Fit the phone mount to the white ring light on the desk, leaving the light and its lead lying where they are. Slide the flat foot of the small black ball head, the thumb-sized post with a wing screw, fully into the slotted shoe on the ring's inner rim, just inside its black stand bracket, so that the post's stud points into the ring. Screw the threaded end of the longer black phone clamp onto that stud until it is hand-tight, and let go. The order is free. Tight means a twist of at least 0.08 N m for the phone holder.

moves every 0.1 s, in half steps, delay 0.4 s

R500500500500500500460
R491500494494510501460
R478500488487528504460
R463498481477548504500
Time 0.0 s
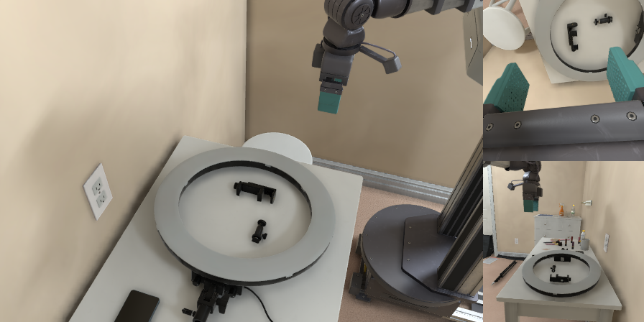C546 R548640433500600500471500404094e570591444

R452494475469562502461
R446490472464568499500
R443486469460570497500
R443482469457570492500
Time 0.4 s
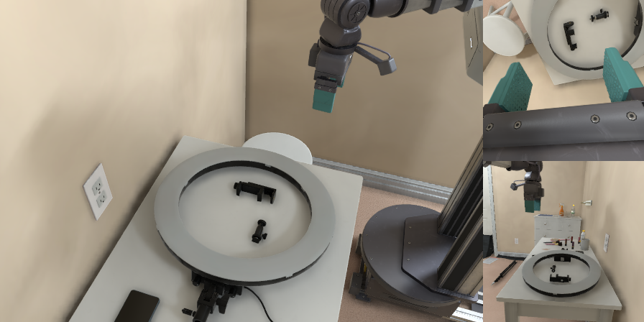C546 R544639430498600492454492412077e567591445

R442478471457570488500
R442474471457568482500
R444468472455564480500
R444464472452562475500
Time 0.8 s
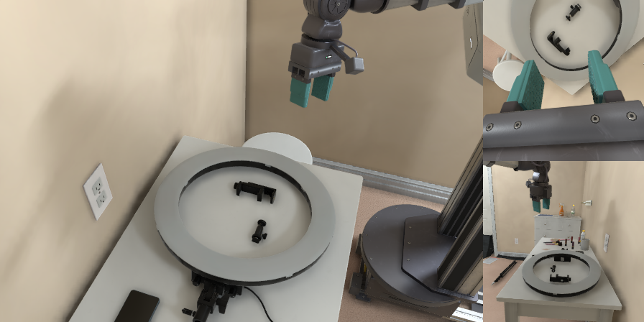C546 R532637424491594468418474449047e560591449

R444462472452560471500
R450466475458550474500
R465474481467534480500
R481484491480518488500
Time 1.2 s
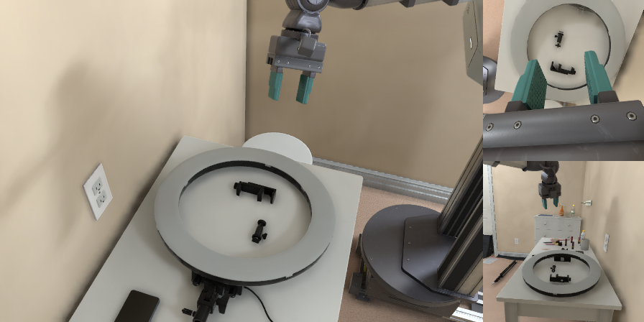C546 R521631418484582446402481500047e552591452

R492492497
R498498498498502500500
hold
R500500500
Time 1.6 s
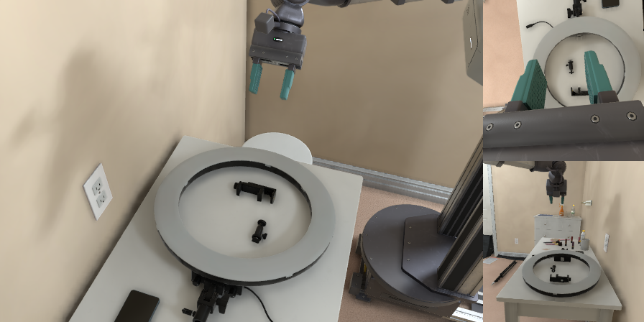C546 R513626414479571433404499529047e547591454

hold
R500504500
R500510500
R500518500e500518500
R500526500e500526500
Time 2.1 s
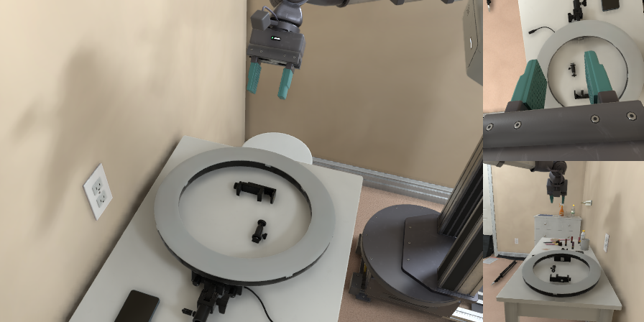C546 R513625414479571432404500530047e547591454

R500534500e500534500
R500542500e500540500
R500550500e500544498
R500556500e499546496
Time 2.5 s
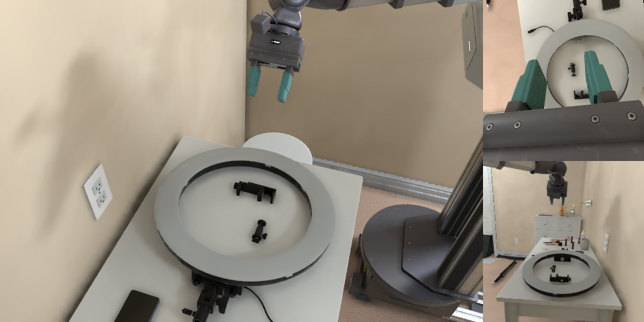C546 R513629414479571432404500530047e547594454

R500560500e499546496
R500558500e499546496
R500556500e498546498
R500556500e500546498
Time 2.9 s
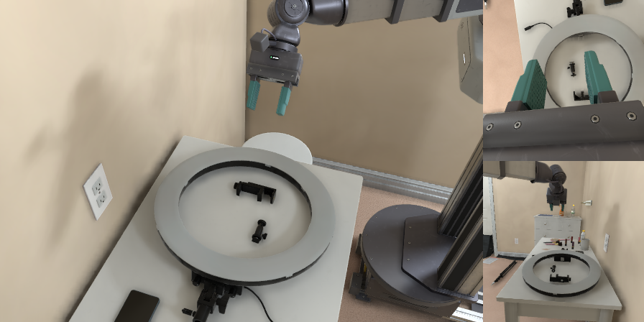C546 R513638414479571433404500530047e547603454

R500556500e500546500
R500554500e500546500
R500554500e500546500
R500554500e500546500
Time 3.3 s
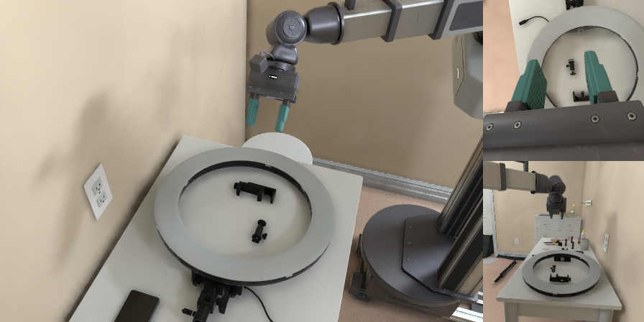C546 R513648414479572434404500530047e547613454

R500556500e500546500
R500554500e500546500
R500554500e500546500
R500556500e500546500
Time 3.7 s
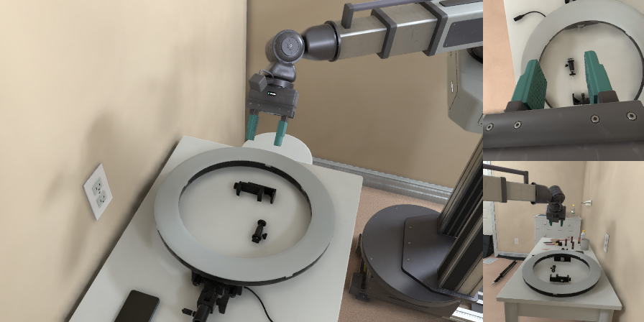C546 R513658414479572434404500530047e547623454

R500556500e498546498
R500556500e500546498
R500556500e500546500
R500556500e500546500
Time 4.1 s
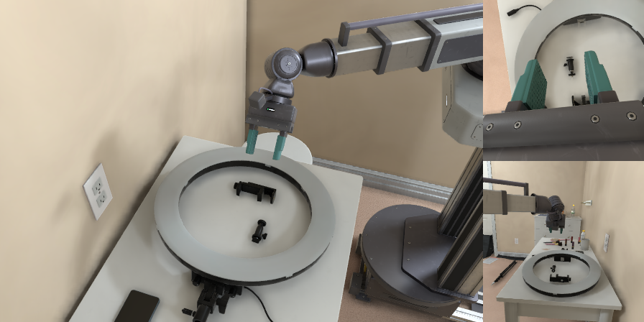C546 R513668414479572434404500530047e547633454

R500556500e500546500
R500556500e500546500
R500554500e500546500
R500556500e500546500
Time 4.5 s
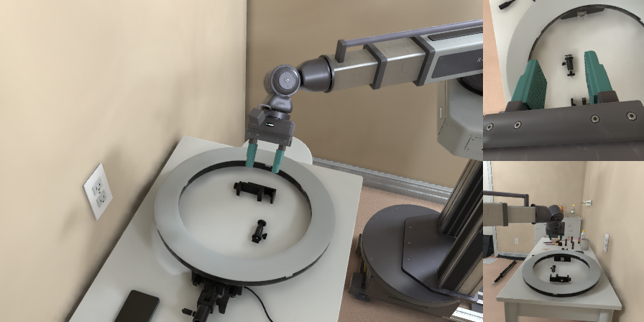C546 R513679414479572434404500530047e547643454

R500554500e500546500
R500554500e500546500
R500556500e500546500
R500554500e500546500
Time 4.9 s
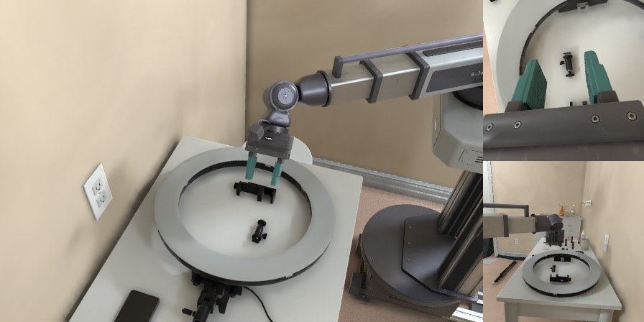C546 R513689414479572434404500530047e547653454

R500556500e500546500
R500554502e500546500
R500554500e500546500
R500550500e500546500
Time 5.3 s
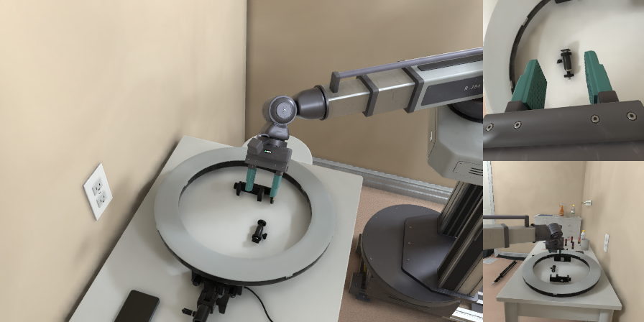C546 R513699414479572434404500530047e547663454

R500544500e502546502
R500536500e501540504
R500524500e500526500
R500514500e500514500
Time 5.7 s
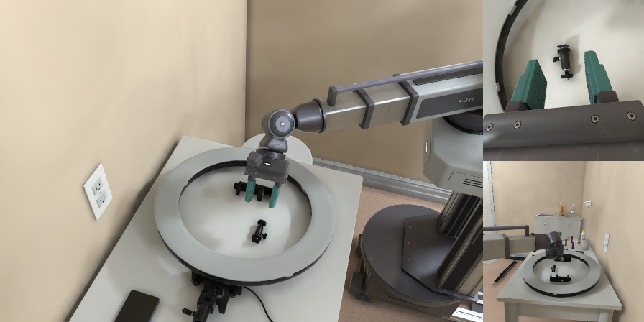C546 R513708414479572433404500530047e547673454

hold
hold
hold
R506500499
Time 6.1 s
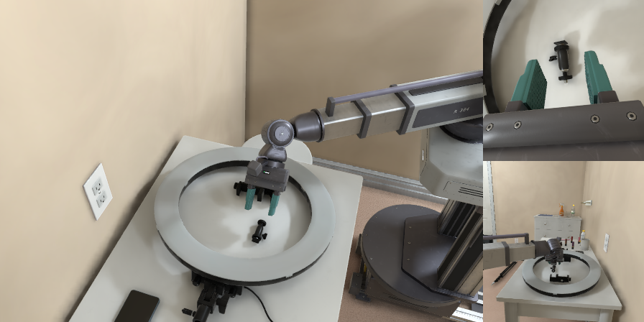C546 R513714414479571432404500530047e547680454

R511502496500502500500
hold
hold
hold
hold
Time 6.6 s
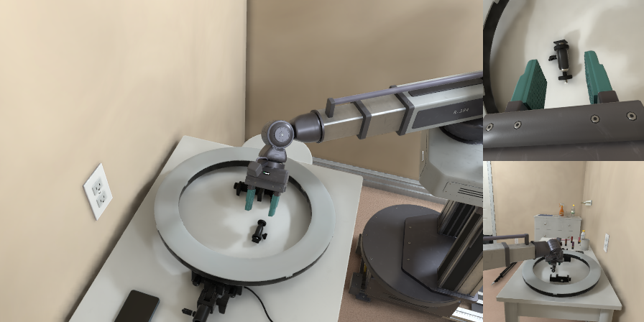C546 R513714414479571432405500530047e548680454

R500510500e500508500
R500526500e500524500
R500544500e500540498
R500550500e500546498
R500548500e500546500
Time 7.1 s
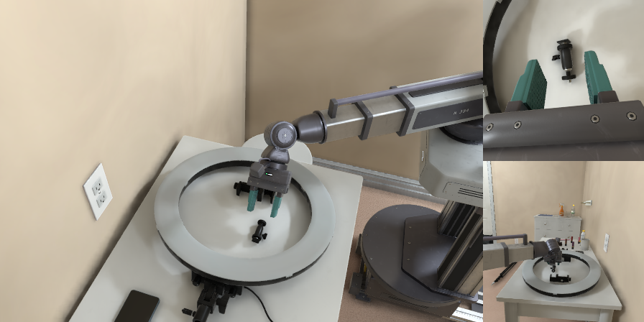C546 R514715414478571433405500530047e548681454

R500534500500500500500e500534500
R500516500e500516500
hold
hold
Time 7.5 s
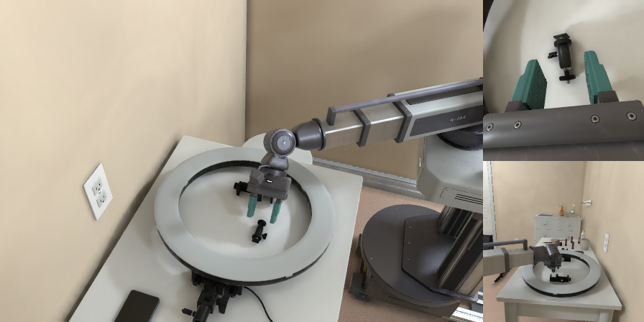C546 R514723414478571433405500530047e548690454

R500500500500500500460
R500500500500500500460
R500500500500500500460
hold
hold
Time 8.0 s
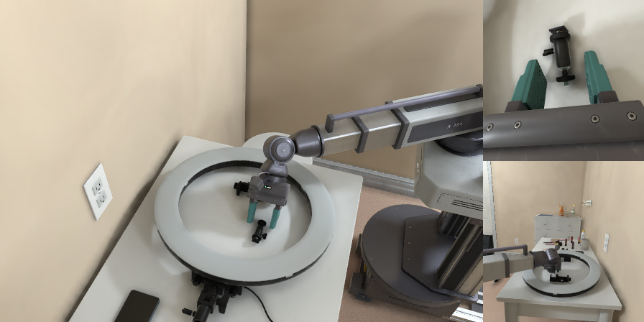C546 R514726414478571433405500530047e548692454

R500500500500500500462
hold
hold
hold
hold
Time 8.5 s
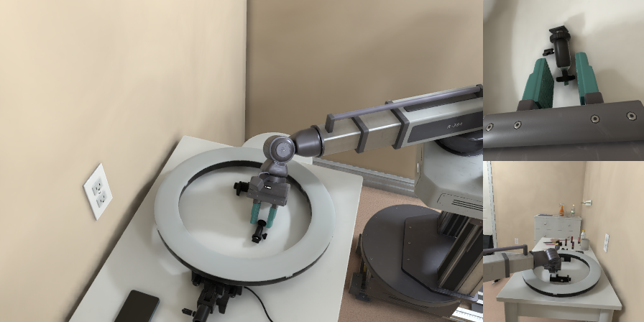C546 R514726414478571433405500530022e548692454

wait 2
R500496500
R500482500e500482500
R500464500e500466500
R502450500e502456502
R500444500e501452504
R500446500e500452502
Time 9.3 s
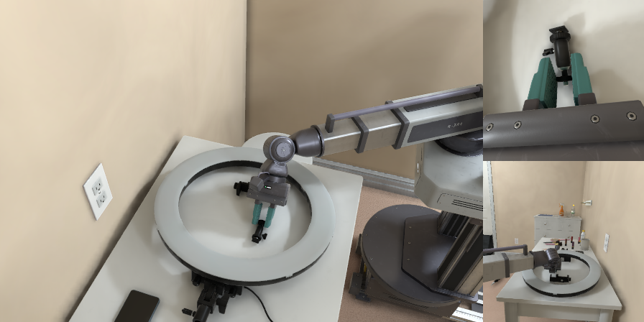C546 R514726413478571433405500530020e548690454

R500456500e498454498
R500474500e498470498
hold
hold
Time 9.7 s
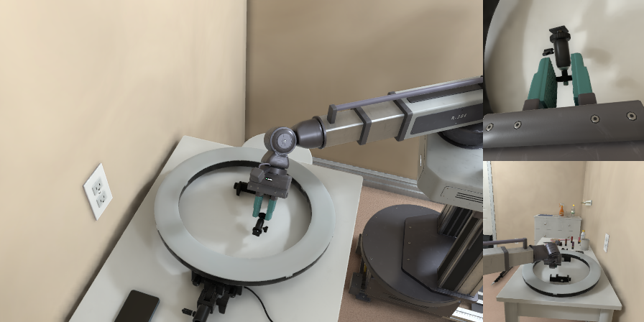C546 R514716414478570432405500530020e548681454

hold
hold
R498502502509486518500
R492506501519472538500
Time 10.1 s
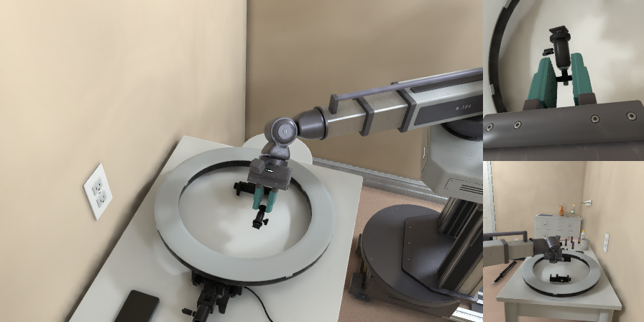C546 R514711414478571433405500530020e548677454

R488508500530458556500
R486508499539448566500
R486506501544442571500
R484504499548440570500
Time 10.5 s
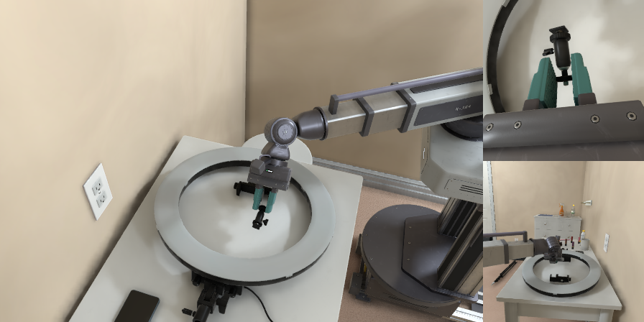C546 R514712414477572434403491524020e549677453

R484502499551440568500
R484500501555442565500
R486498501558442563500
R484496499558442559500
